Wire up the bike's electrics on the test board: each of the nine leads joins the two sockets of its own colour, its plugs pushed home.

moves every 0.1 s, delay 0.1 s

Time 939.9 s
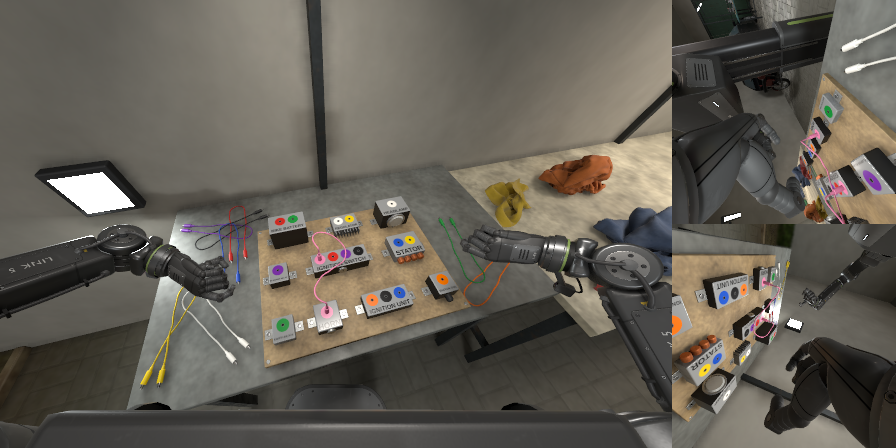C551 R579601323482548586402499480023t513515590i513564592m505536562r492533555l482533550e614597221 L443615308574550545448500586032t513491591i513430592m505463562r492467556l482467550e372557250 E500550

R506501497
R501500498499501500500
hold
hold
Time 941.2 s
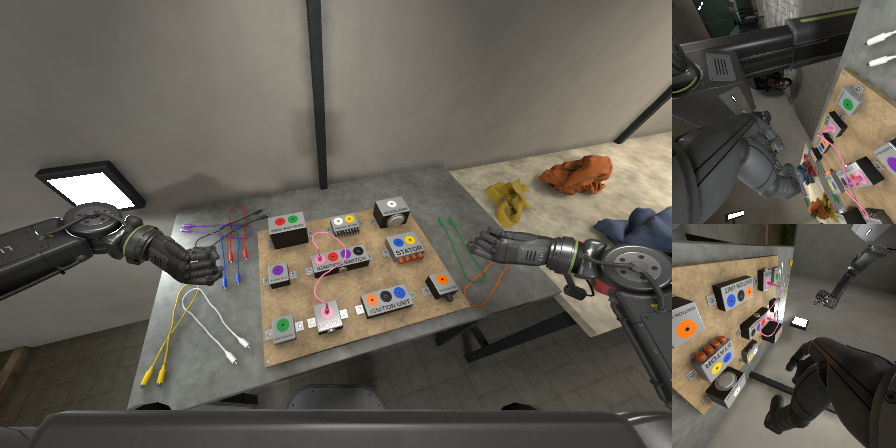C551 R580601323484550585402500482023t513515590i513564592m505536562r492533555l482533550e614597221 L443597308574551545448500585009t514476591i515445592m505463562r492467556l482467550e371554244 E500550

L500480499501500499500t500503500i500501500r500499500
Lt500500499i500501500
Lt501493498i501505498m500500499r500500499l501500499
Lt500499500i499499500m500500501r500501500l501500500
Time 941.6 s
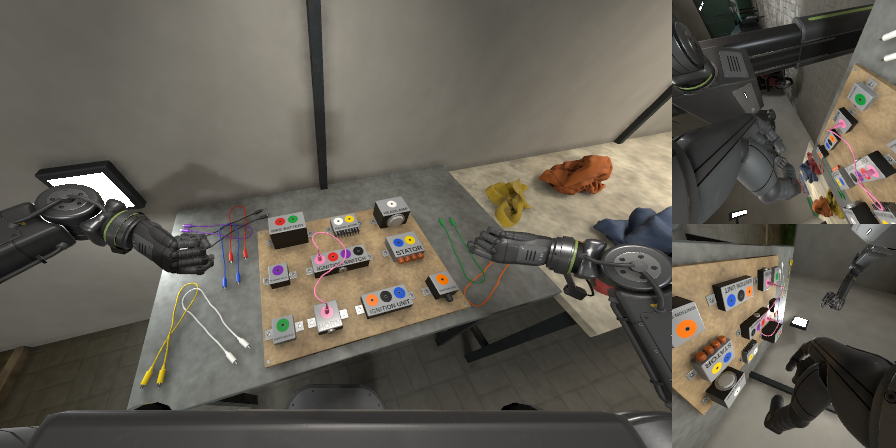C551 R580602323484550585402500482023t513515590i513564592m505536562r492533555l482533550e614597221 L443590308574550545448500585009t514477590i515448591m505463562r492466555l482467550e371554243 E500550

Lt500499501
Li499496501m500500501r500500501l500500501
hold
hold
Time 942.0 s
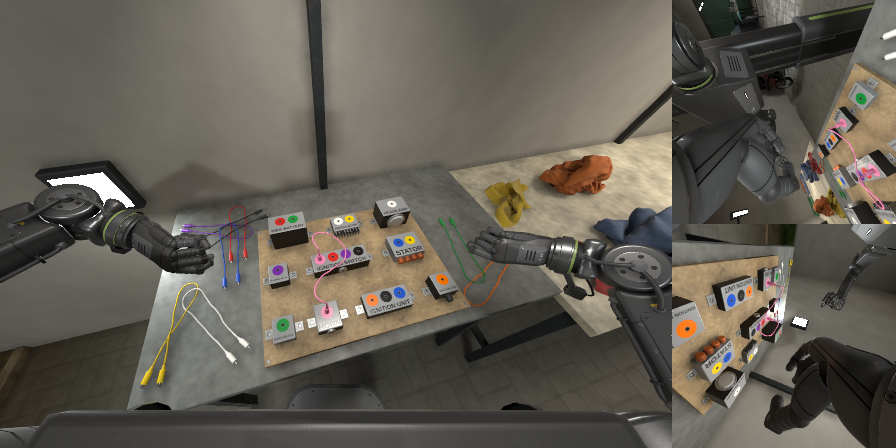C551 R580602323484550585402500482023t513515590i513564592m505536562r492533555l482533550e614597221 L443590308574550545448500585007t514474591i515447591m505463563r492466556l482467550e371554243 E500550

L500500498
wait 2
L500499500
L501496506500497499500
L504491518499491497500
L506485534499484494500
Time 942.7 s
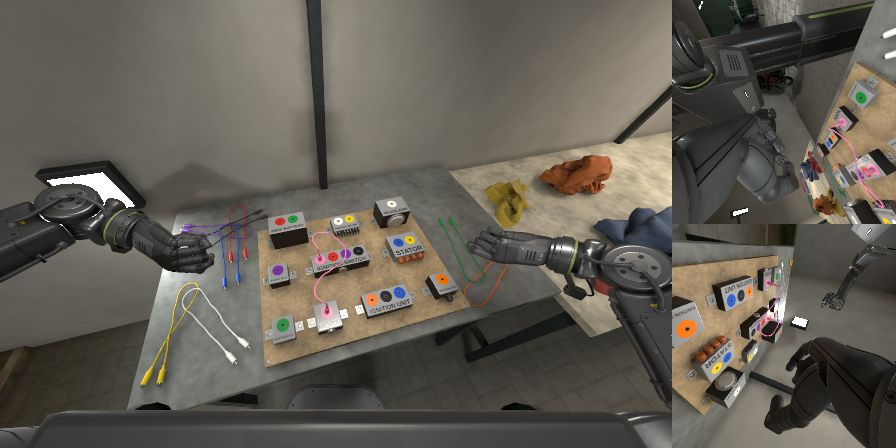C551 R580601323484550585402500482023t513515590i513564592m505536562r492533555l482533550e614597221 L443589310573549547445501584007t514474591i515447591m505463563r492466556l482467550e371554244 E500550

L508477551498476491500
L509469568497469487500
L507460582495462482500
L502452593493456477500
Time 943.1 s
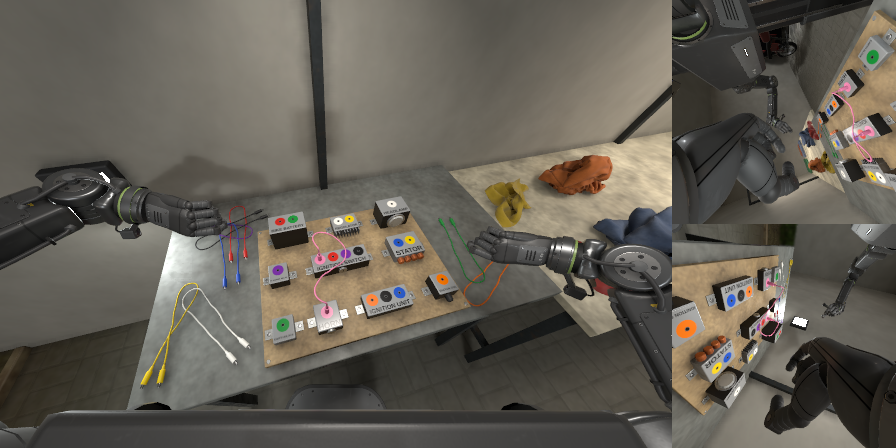C551 R580601323484550585402500482023t513515590i513564592m505536562r492533555l482533550e614597221 L446580331561543566423512563007t514474591i515447591m505463563r492466556l482467550e372553251 E500550

L494447600490450471500
Re500500501 L485445603486447465500e512506538
L474449601482445459500e515510539
L464458596477444453500
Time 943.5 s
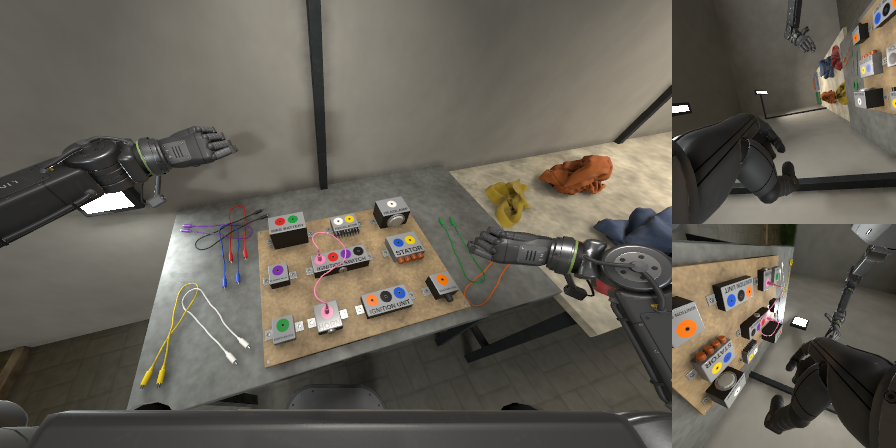C551 R580601322484550585402500482023t513515590i513564592m505536562r492533555l482533550e614597220 L441563365531539587413548510007t514474591i515447591m505463563r492466556l482467550e376554264 E500550

L456472586473444448500
L452490572470445446500
L453509557467448445500
L458528541465451445500e526524534
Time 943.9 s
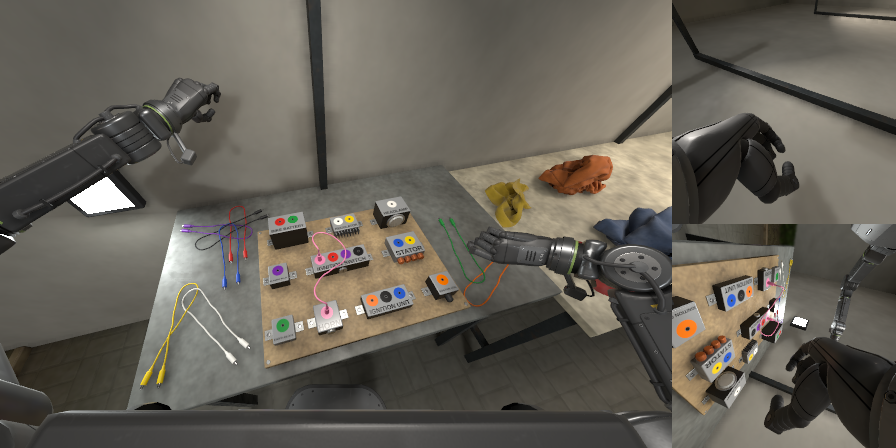C551 R580602322484550585402500482023t513515590i513564592m505536562r492533555l482533550e614597220 L426558391507558581466578447007t514474591i515447591m505463563r492466556l482467550e383559276 E500550

L467544525463454448500e527523532
L477554510463458452500e527525528
L488558498463463458500e526521525
L497556489465469464500e523518520
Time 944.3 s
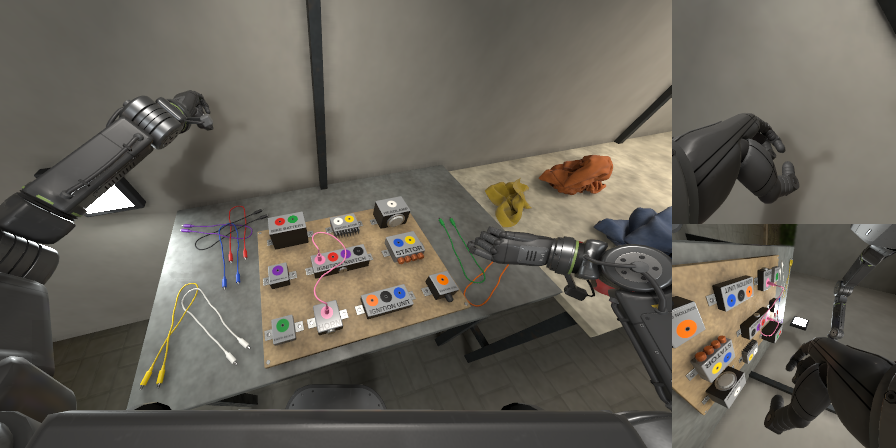C551 R580601322484550585402500482023t513515590i513564592m505536562r492533555l482533550e614597220 L417574397513582555537548420007t514474591i515447591m505463563r492466556l482467550e391566286 E500550

L504549485469475470500e521515517
L508540483474481477500e517512513
L508528485481486484500e513509510
R500500499 L506517490488492490500e509507506
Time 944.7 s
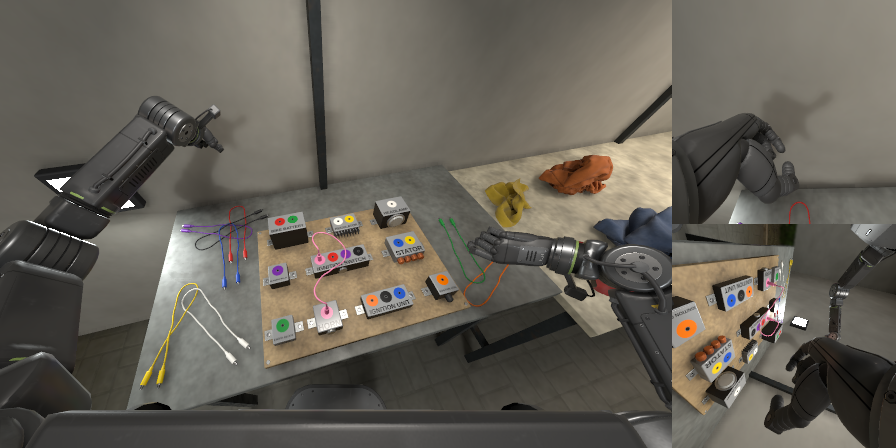C551 R580601322484550585402500482023t513515590i513564592m505536562r492533555l482533550e614597220 L419589392529590533565507424007t514474591i515447591m505463563r492466556l482467550e396571290 E500550

L502508494e505503504
L501503497497499498500
R500499499
hold
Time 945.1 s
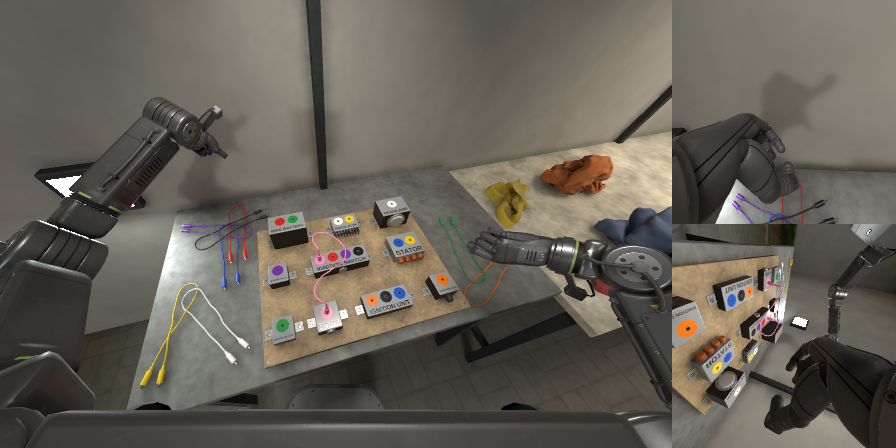C551 R580602322484550585402500482023t513515590i513564592m505536562r492533555l482533550e614597220 L420591391532590529568500426007t514474591i515447591m505463563r492466556l482467550e397571291 E500550

hold
L499508499t500504500i500497500
L499518499t499509501i499491500
L499532499t498514500i498486500
L499543499t498515503i498483504
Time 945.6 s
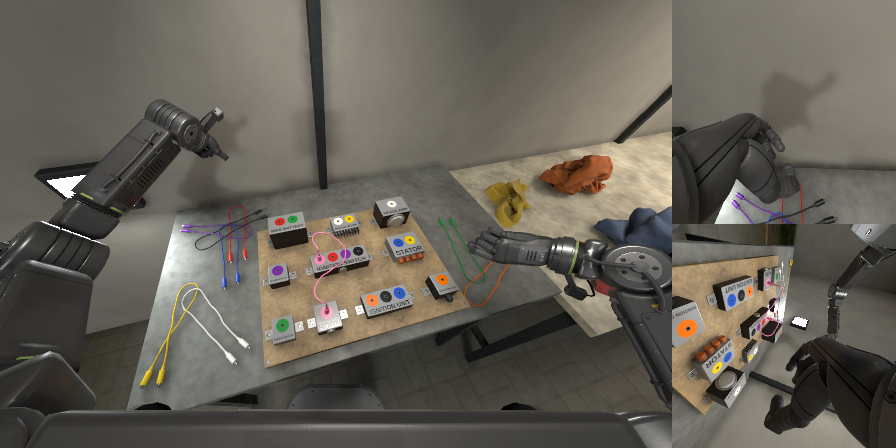C551 R580602322484550585402500482023t513515590i513564592m505536562r492533555l482533550e614597220 L420595391531591528568500426015t514480591i514441591m505463563r492466556l482467550e398573290 E500550

L500554499t499516509i499483511
L499562498t500515512i500487513
L500567498t501511510
L499569498t501507504i500496503e510524496
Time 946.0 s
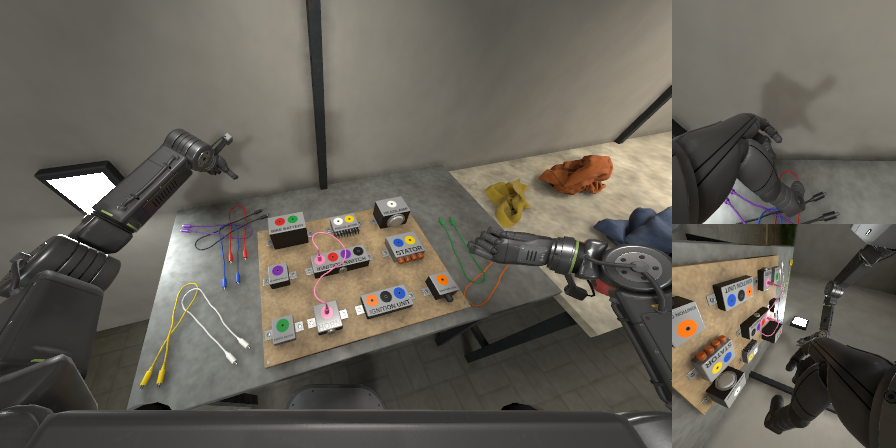C551 R580602322484550585402500482023t513515590i513564592m505536562r492533555l482533550e614597220 L420613391532591528568500426045t513500602i513420604m505463563r492466556l482467550e399581288 E500550

L500569498t500503501e513523498
L499568498e516523500
L500563498e518522501
L499554498e519519502
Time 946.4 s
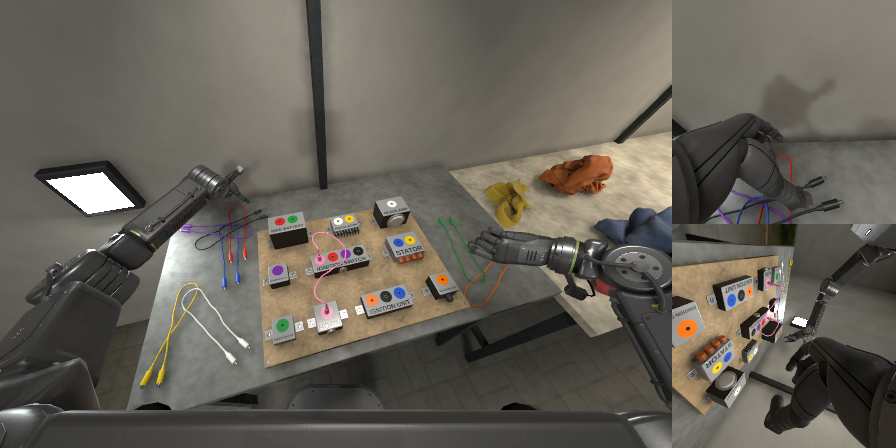C551 R580601322484550585402500482023t513515590i513564592m505536562r492533555l482533550e614597220 L420636391532591528568499426051t513504604i513417605m505463563r492466556l482467550e404589287 E500550

L500542498501500501500e516514503
L500531498
L500518499
L500508499
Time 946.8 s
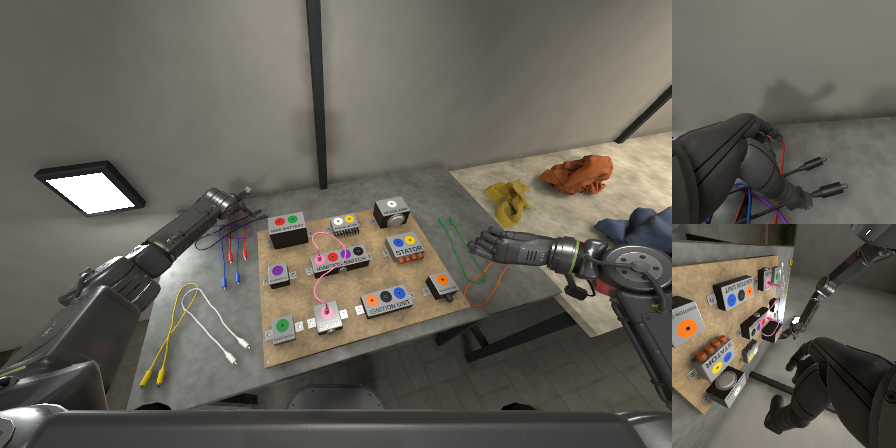C551 R580601322484550585402500482023t513515590i513564592m505536562r492533555l482533550e614597220 L420650390531591529567500426051t513504604i512417605m505463563r492466556l482467550e408593288 E500550

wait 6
L499499499
hold
hold
L500498504503500502500
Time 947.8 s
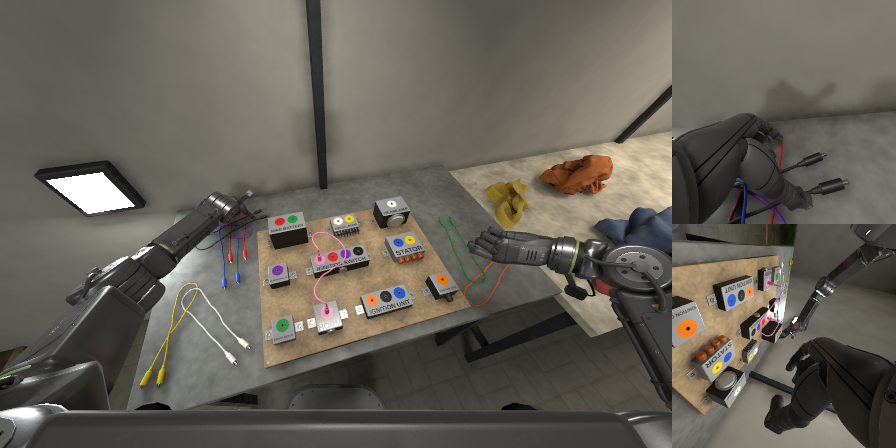C551 R580601322484550585402500482023t513515590i513564592m505536562r492533555l482533550e614597220 L420651391531591529568500426051t513504604i512417605m505463563r492466556l482467550e408593288 E500550

L501496509506501505500
L503494517508502506500
L504492522509502507500
L503492522509502507500
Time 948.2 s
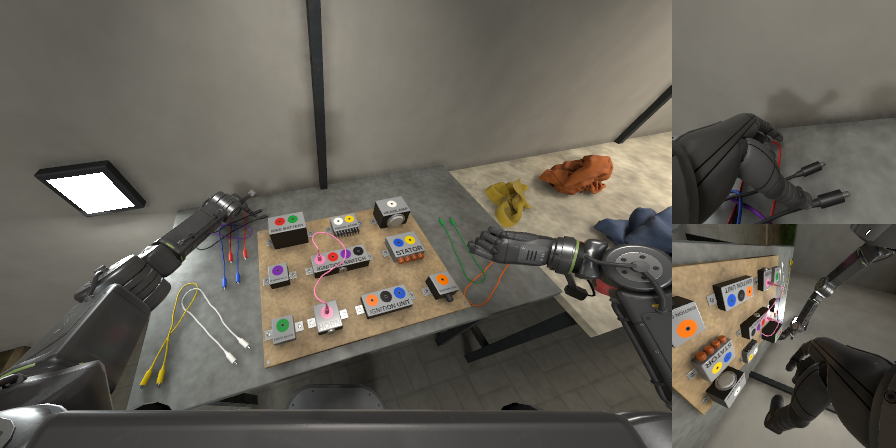C551 R580601322484550585402500482023t513515590i513564592m505536562r492533555l482533550e614597220 L420650396526590535566510426051t513504604i512417605m505463563r492466556l482467550e412593290 E500550

L503495518509502507500
L502503510
L501510504504501503500
L500514500
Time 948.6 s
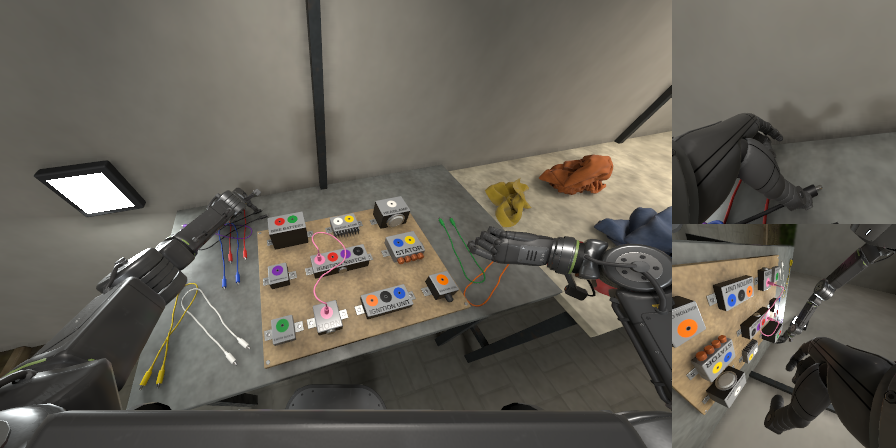C551 R580601322484550585402500482023t513515590i513564592m505536562r492533555l482533550e614597220 L421650401522588541564519425051t513504604i512417605m505463563r492466556l482467550e417593293 E500550

L499513499
L498509500
L497505501
L496502504
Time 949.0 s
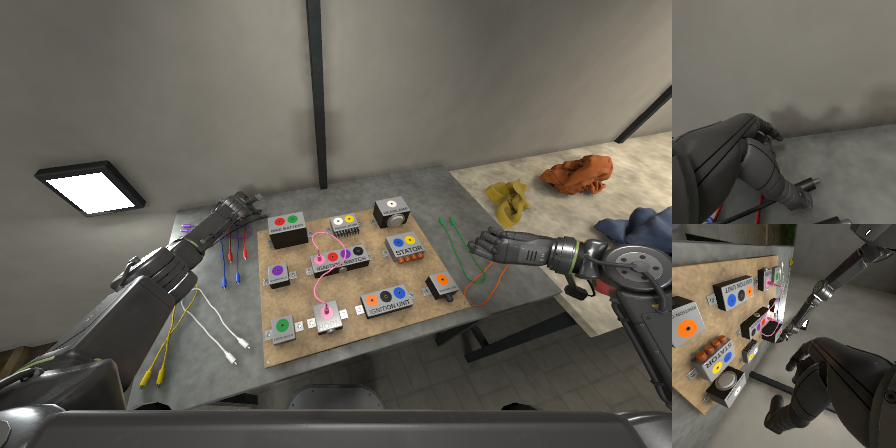C551 R580601322484550585402500482023t513515590i513564592m505536562r492533555l482533550e614597220 L421654401521588542563520425051t513504604i512417605m505463563r492466556l482467550e421594294 E500550

L494501505
L493500506
L494499505
L495499503
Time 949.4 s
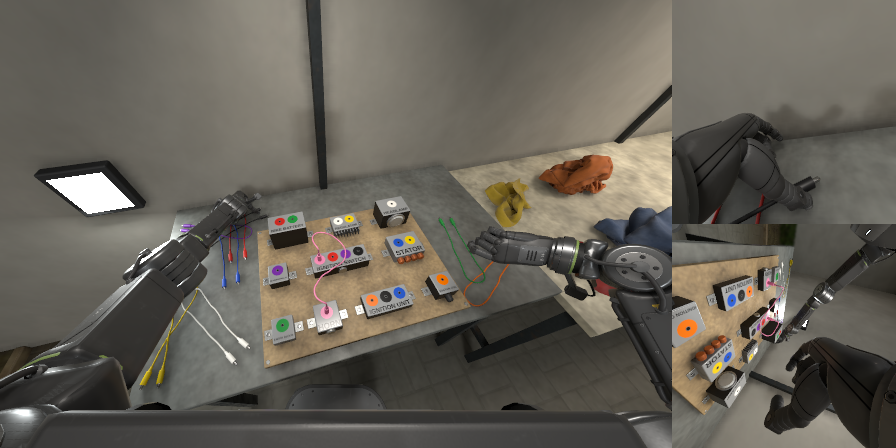C551 R580601322484550585402500482023t513515590i513564592m505536562r492533555l482533550e614597220 L419654403521588542563520425052t513505604i512417605m505463563r492466556l482467550e426592298 E500550

hold
hold
hold
hold
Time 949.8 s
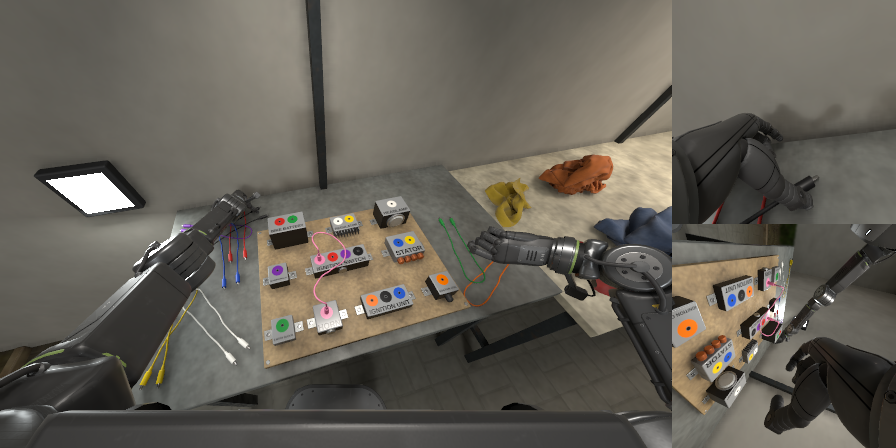C551 R580601322484550585402500482023t513515590i513564592m505536562r492533555l482533550e614597220 L418654404521588542564520425052t513505604i512417605m505463563r492466556l482467550e429590299 E500550

Lt499500500
hold
hold
L500498497
hold
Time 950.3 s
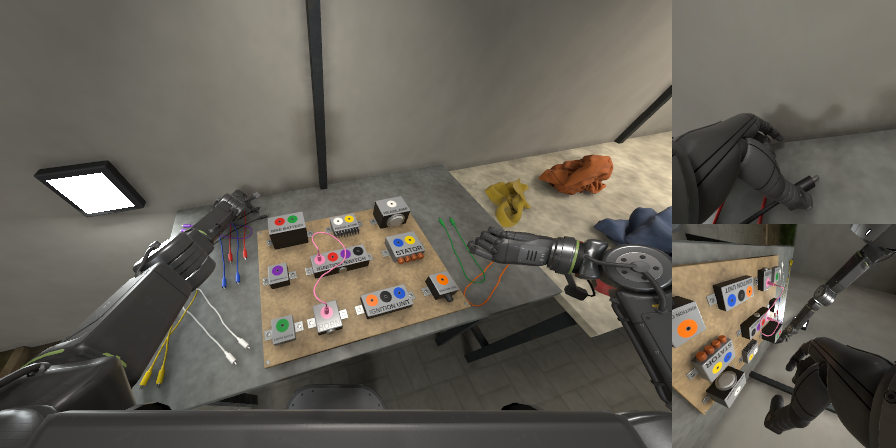C551 R580601322484550585402499482023t513515590i513564592m505536562r492533555l482533550e614597220 L418654404521588542564520426052t513505604i512417605m505463563r492466556l482467550e428590299 E500550

hold
hold
hold
L501495498499500499500t500497500i500503499
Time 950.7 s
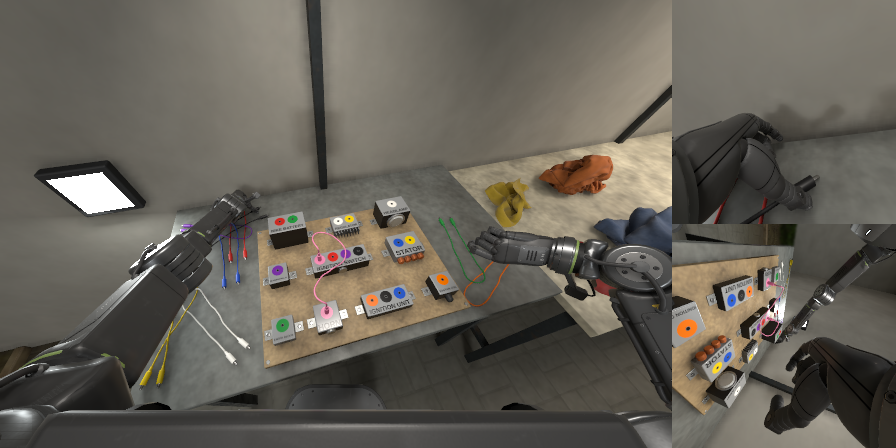C551 R580601322484550585402500482023t513515590i513564592m505536562r492533555l482533550e614597220 L418654404521588542564520426052t512505604i512417605m505463563r492466556l482467550e427591299 E500550

L501490497t500494496i500509491
L500486497498499498500t500488489i500512486
L498485496498499498500t500489487i500510488
L499488495497500497500t500490490i501510494
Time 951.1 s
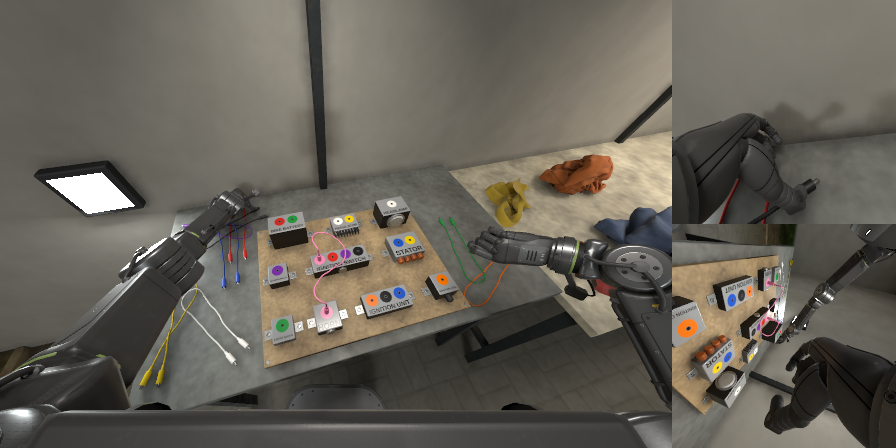C551 R580601322484550585402499482023t513515590i513564592m505536562r492533555l482533550e614597220 L418651403522589540565518426033t513493596i513430593m505463563r492466556l482467550e422591297 E500550

L500494494497500497500t501490495i501511499
L500498492497500497500t501490498i501511500
L500500491t502489499i501508500
L499500489498500498500t501491500i501506500
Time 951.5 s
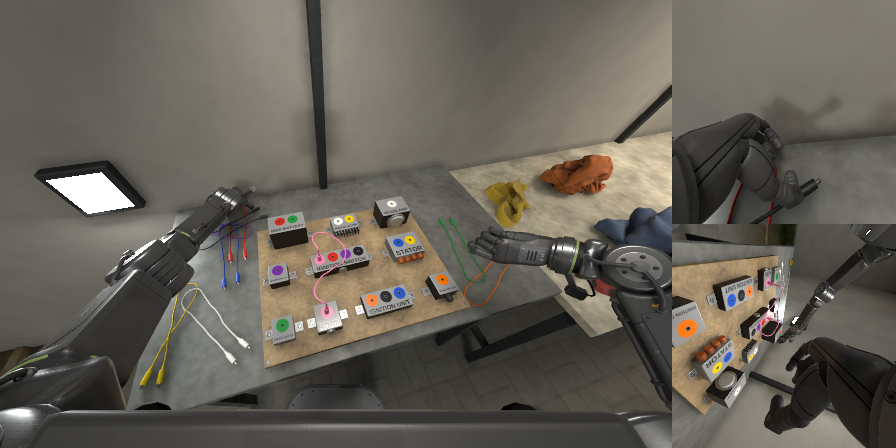C551 R580601322484550585402499482023t513515590i513564592m505536562r492533555l482533550e614597220 L418649401525589538565513425016t514481591i514443592m505463563r492466556l482467550e418591295 E500550

L499501488497499498500
L500501489497499497500t500498500i500501499
L499501489497499497500t500502499i501506498m500500499r500500499l500500499
L500501489497500497500i500501500m500501500l500499500
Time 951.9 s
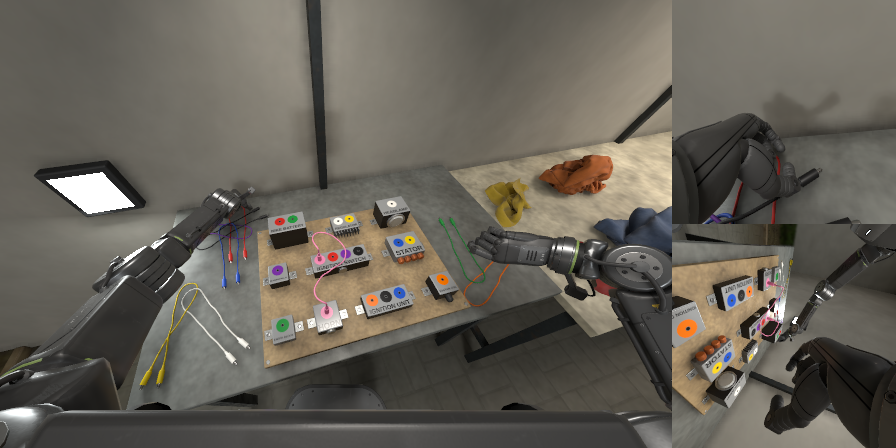C551 R580601322484550585402500482023t513515590i513564592m505536562r492533555l482533550e614597220 L418650398527590535566509426009t514476591i515446591m505463562r492466556l482467550e415592293 E500550

L500501489t500500499i500501500
L500500490498500498500t501493498i501505498m500500499r500500499l500500499
L499501491498500497500t500499500i500499500m500499500r500500501l500501500
L499500492497499497500t500498500i500502500r500500501
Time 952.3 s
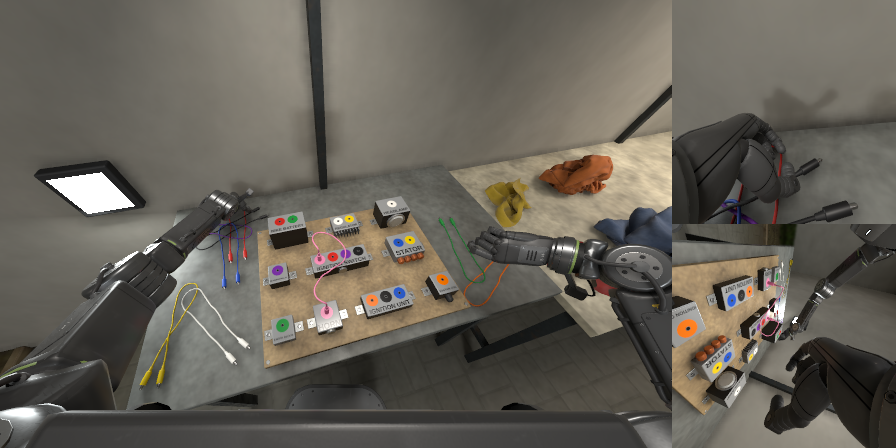C551 R580601322484550585402500482023t513515590i513564592m505536562r492533555l482533550e614597220 L418650395529590533566506425004t515473589i516450590m505463562r492466555l482467549e412593290 E500550

L499500493497499497500t500501501i499496501m500500501l500500501
L500500495497500498500t500500501
L500500496498500498500
hold
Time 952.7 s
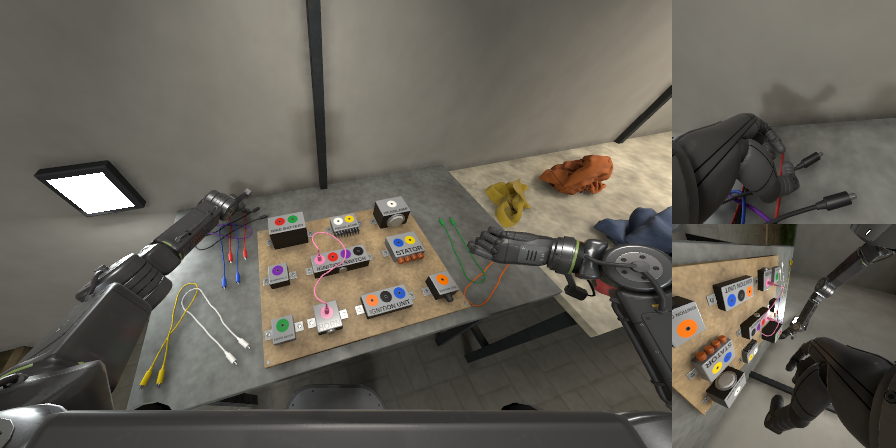C551 R580601322484550585402500482023t513515590i513564592m505536562r492533555l482533550e614597220 L418651393531590530567501426006t515474590i515447591m505463563r492466556l482467550e411593290 E500550

L500499498499500499500
hold
hold
hold
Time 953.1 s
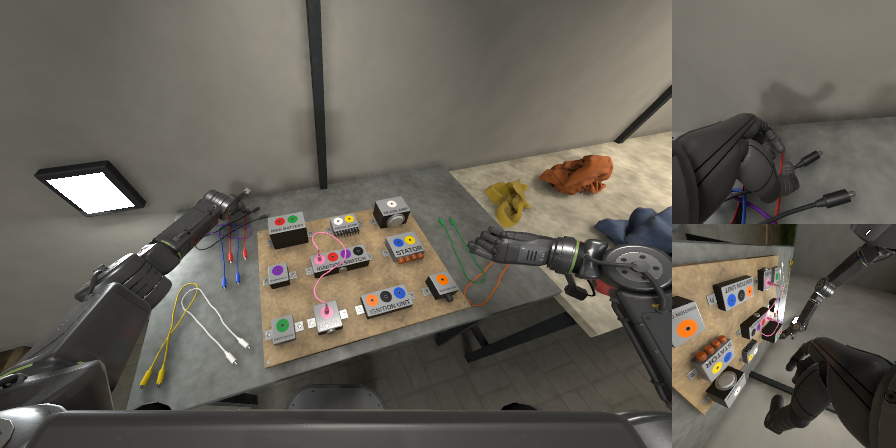C551 R580601322484550585402500482023t513515590i513564592m505536562r492533555l482533550e614597220 L418651393532590529567500426007t515474590i515446591m505463563r492466556l482467550e411593290 E500550

L504503503500496500500
L509506507500492500500
L513511511500488499500
L514513511500488499500
L511515508500491500500
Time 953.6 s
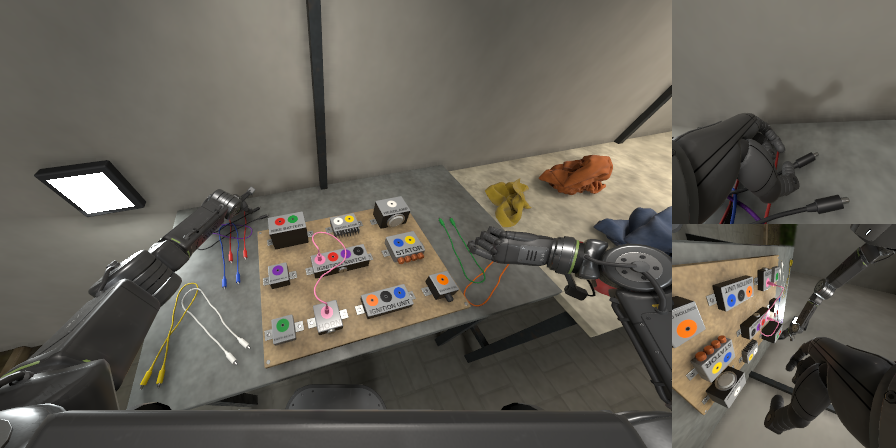C551 R580601322484550585402500482023t513515590i513564592m505536562r492533555l482533550e614597220 L421653396530590532573499432007t515474590i515446591m505463563r492466556l482467550e419593294 E500550

L506514504
L502513500
L500509499
L500506498
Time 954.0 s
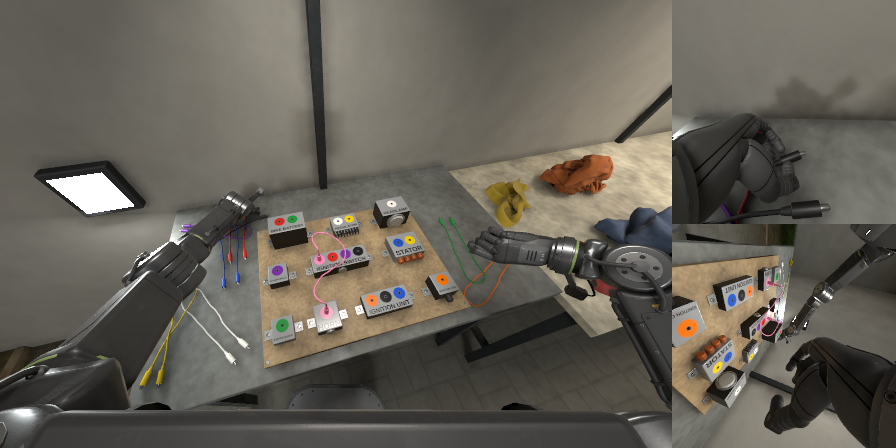C551 R580601322484550585402500482023t513515590i513564592m505536562r492533555l482533550e614597220 L423658398528590533577499436007t515474590i515446591m505463563r492466556l482467550e426593297 E500550

hold
L500500499
hold
hold
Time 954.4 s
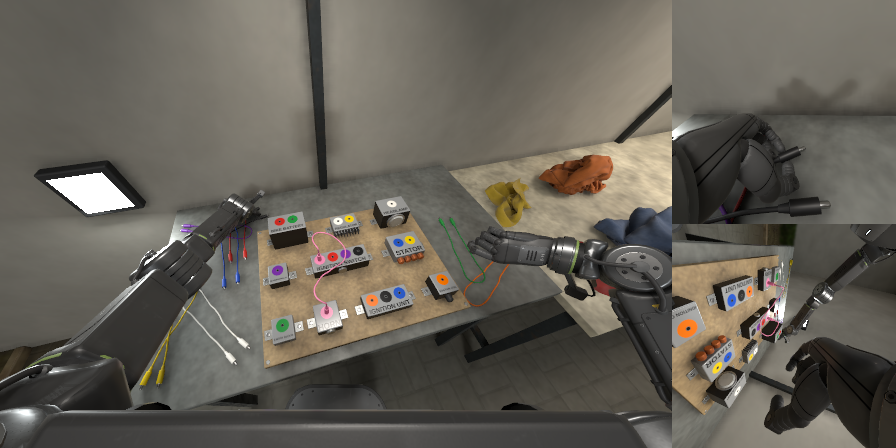C551 R580601322484550585402499482023t513515590i513564592m505536562r492533555l482533550e614597220 L423659398528590533577500436007t515474590i515446591m505463563r492466556l482467550e427593297 E500550

hold
Lt500495500i500504500
hold
Li501504500
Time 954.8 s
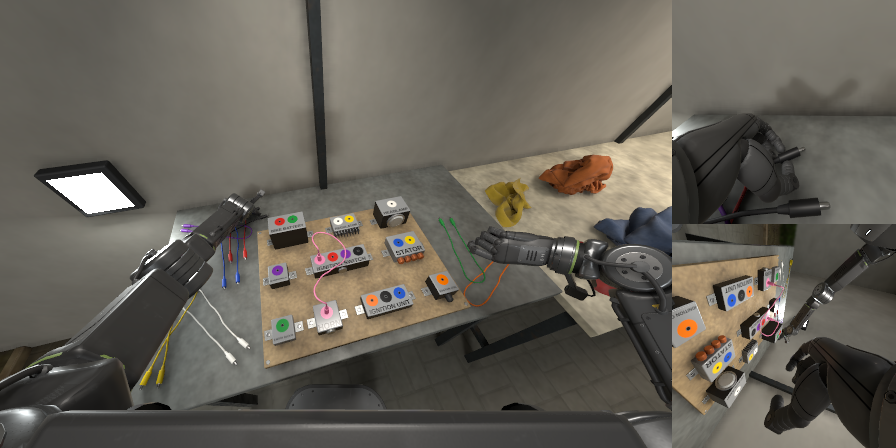C551 R580601322484550585402499482023t513515590i513564592m505536562r492533555l482533550e614597220 L423659398528590533577500436002t515471591i515449591m505463563r492466556l482467550e427593297 E500550

Lt500502500i500500501
Lt501496497i501506497m500500499r500500499l501500499
Lt501489493i502511493m500500497r500500497l501500498
Lt502485491i503515490
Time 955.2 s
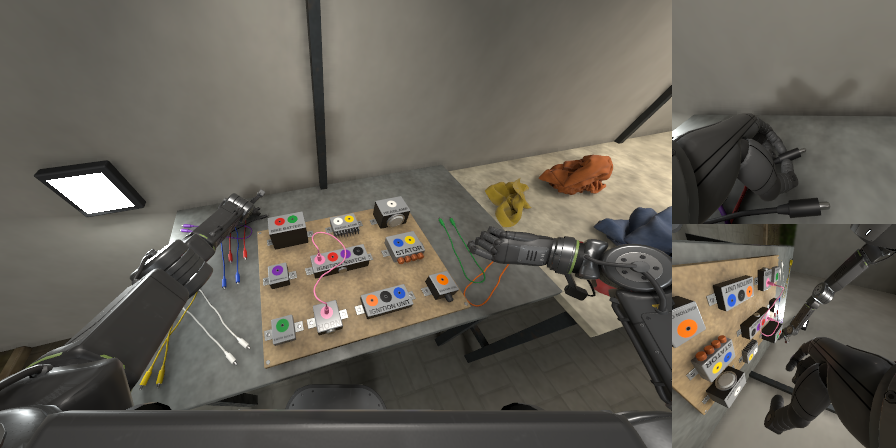C551 R580601322484550585402499482023t513515590i513564592m505536562r492533555l482533550e614597220 L423659398528590533577500436001t515471590i515451591m505463561r492466555l482467549e427593297 E500550

Lt502485491i503514491m500500497l501500498
Lt502485492m500500497r500500498l501500498
Lr500500498
Lt501489495i502511495m500500497r500500498l500500498
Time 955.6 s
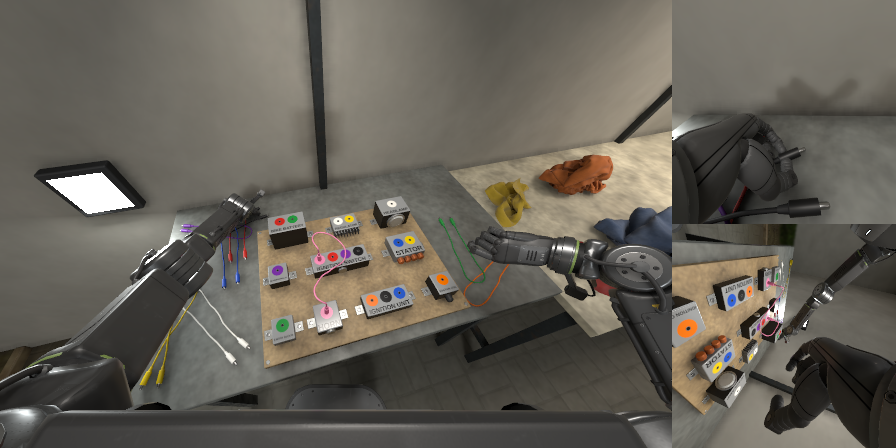C551 R580601322484550585402500482023t513515590i513564592m505536562r492533555l482533550e614597220 L423659398528590533577500436000t515470590i516451591m505463558r492466552l483467547e427593297 E500550

Lt500494497i501507497r500500498l500500498
L499498498m500500497r500500498
L499495498r500500498l500500498
L499488498m500500498r500500498
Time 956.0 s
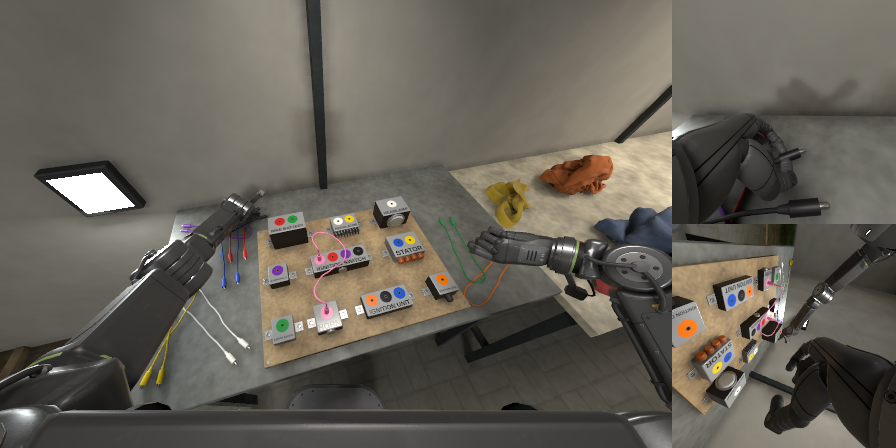C551 R580601322484550585402499482023t513515590i513564592m505536562r492533555l482533550e614597220 L423659398528590533577500436001t515470590i515451591m505463555r492467550l482467545e426593297 E500550

L500480498e482496496
L499474498t501492496m500499499r500499499l500499499
L500473499t502491496i502509496m500499499
L500478499
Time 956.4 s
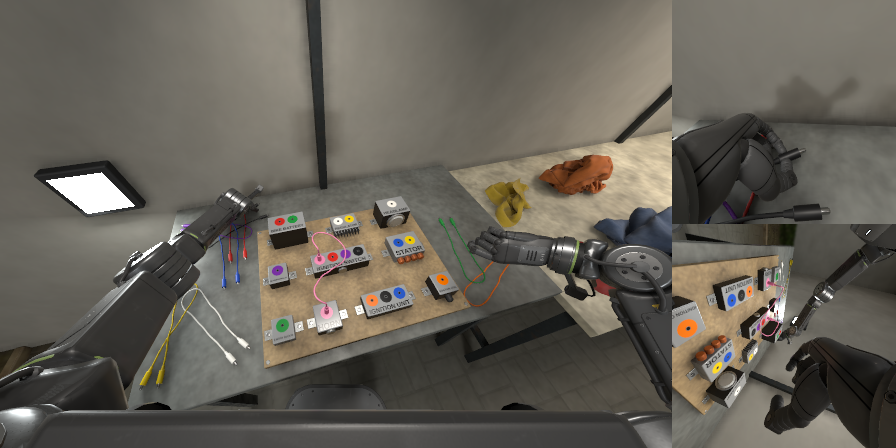C551 R580601322484550585402499482023t513515590i513564592m505536562r492533555l482533550e614597220 L423652398528590533577500436001t515470590i515451591m505463553r492466548l482466544e420592295 E500550

Li501509495r499499499l500499499
Lt501490495i501510494
hold
Lr500499499l500499500
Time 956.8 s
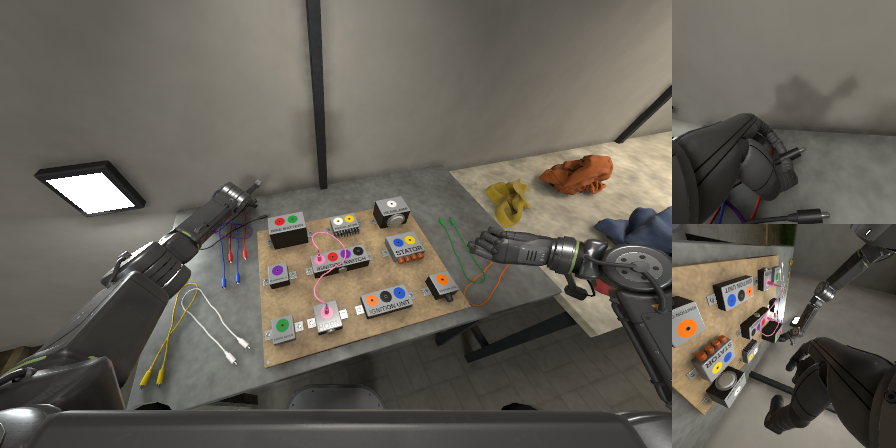C551 R580601322484550585402499482023t513515590i513564592m505536562r492533555l482533550e614597220 L423649398528590533577500436001t515470590i515452592m505462553r491465547l482465543e418591295 E500550

Lt501489494
L499498498501500500500i502511493r500499500
L499490498501502501500t501488494r500499500
L499479497502504503500
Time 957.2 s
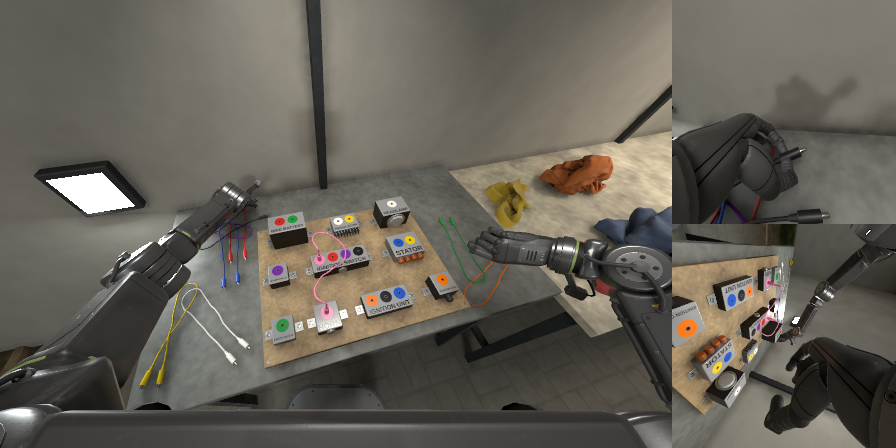C551 R580601322484550585402500482023t513515590i513564592m505536562r492533555l482533550e614597220 L423648398528590534577500436001t514470590i520452592m505462553r492464547l482465543e417591294 E500550

L499466496504507505500i497511493
L500456495506511508500t504489494i496508495
L501448494507514511500t504491495i496507496
L503443493508517513500t504490494i498509495e468483488
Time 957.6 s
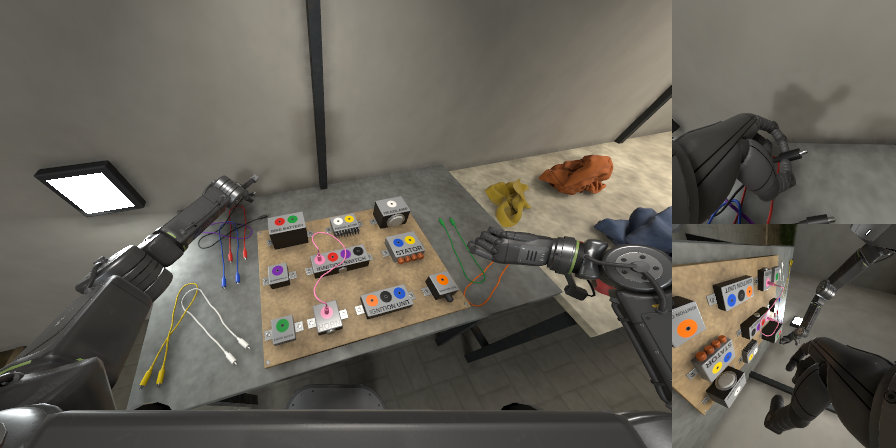C551 R580601322484550585402499482023t513515590i513564592m505536562r492533555l482533550e614597220 L423636397524590536569510429000t514470590i518452591m505462553r492464547l482465543e409589291 E500550

L506441492509518514500t504488493i500511494e469480488
L508442490509519514500t503486492i502512492
L510443489509519514500t502485492i503513492
L512442488509519514500t502484490i504515490
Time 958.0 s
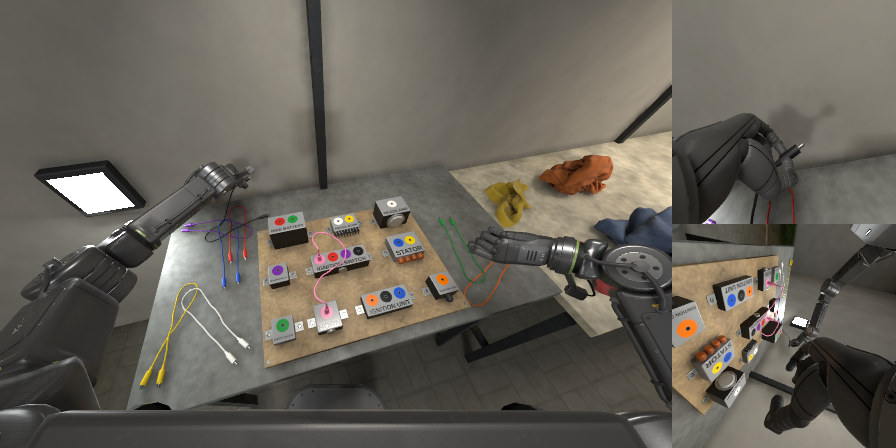C551 R580601322484550585402499482023t513515590i513564592m505536562r492533555l482533550e614597220 L425616394517590541550528418000t516470590i515452591m505462553r492464547l482465543e399583287 E500550

L515441486509519514500i503515490
L518439485510519514500
L520438483509519514500e483476493
L522439482509518514500e485475494
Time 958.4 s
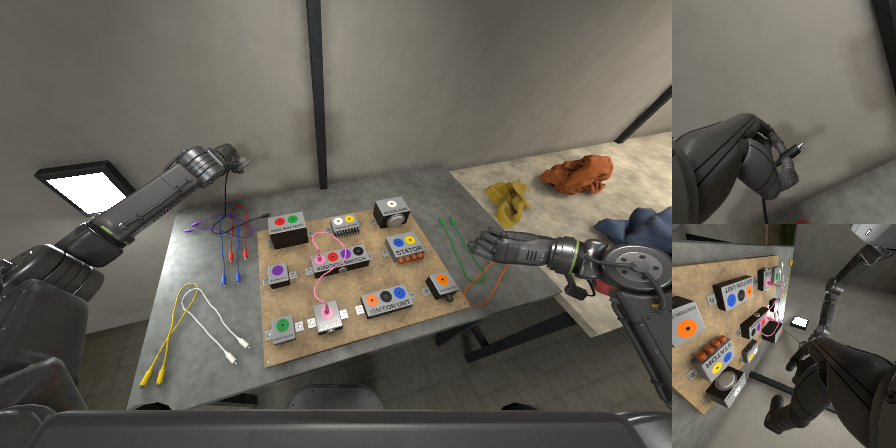C551 R580601322484550585402500482023t513515590i513564592m505536562r492533555l482533550e614597220 L431597390512587547526543414000t516470590i516452592m505462553r492464547l482465543e393576284 E500550

L522446483509517514500
L521453484509517515500
L520458484509517516500
L519461484509517516500
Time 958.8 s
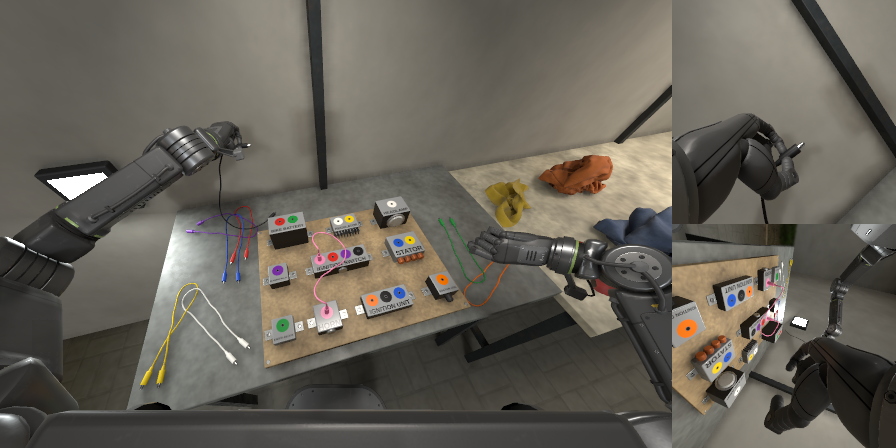C551 R580602322484550585402500482023t513515590i513564592m505536562r492533555l482533550e614597220 L437580385507584554501554416000t516470590i516452592m505462553r492464547l482465543e389569282 E500550

L520462484509517516500
L520463484510517517500
L521463483510516517500
L521464482510516517500
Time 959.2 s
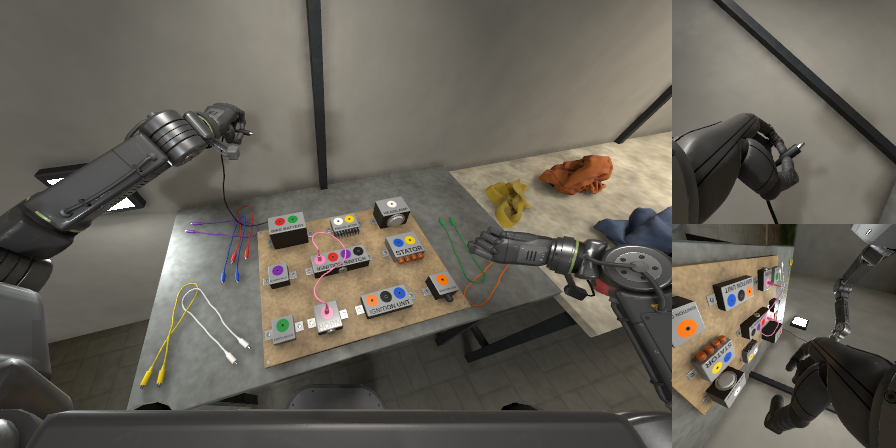C551 R580602322484550585402500482023t513515590i513564592m505536562r492533555l482533550e614597220 L444568380502578562474561425000t516470590i516452592m505462553r492464547l482465543e387564281 E500550

L522464481509516517500
L522465481509515518500e497479500
L523464480509515518500
L524464480510515518500
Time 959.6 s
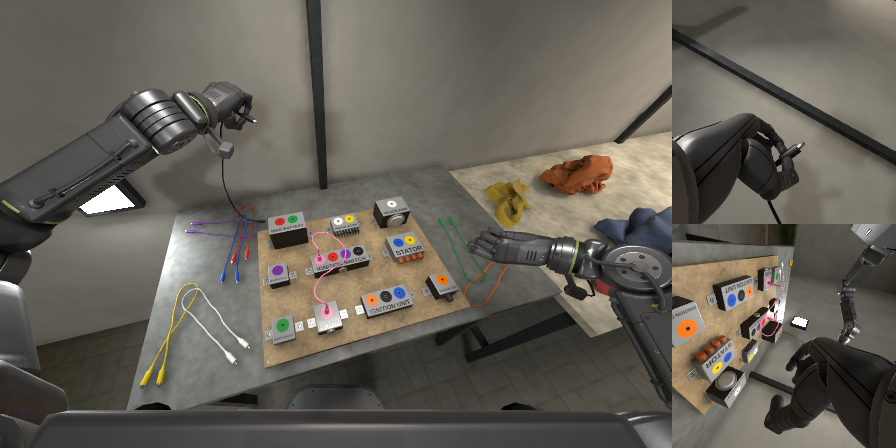C551 R580601322484550585402500482023t513515590i513564592m505536562r492533555l482533550e614597220 L451556375498571570450560438000t516470590i516452592m505462553r492464547l482465543e386558281 E500550

L525463479509515518500t501484491
L525463478509515519500
L526463476509514519500
L526462475509514519500
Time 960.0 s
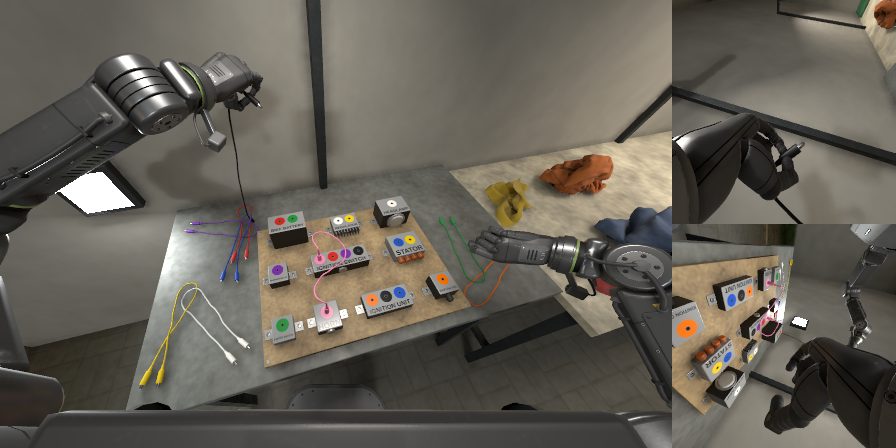C551 R580601322484550585402500482023t513515590i513564592m505536562r492533555l482533550e614597220 L460543368496562578428553454000t516470590i516452592m505462553r492464547l482465543e386551282 E500550

L527462473508514519500
L527460472508514520500
L527459470507513520500
L526457469506513521500
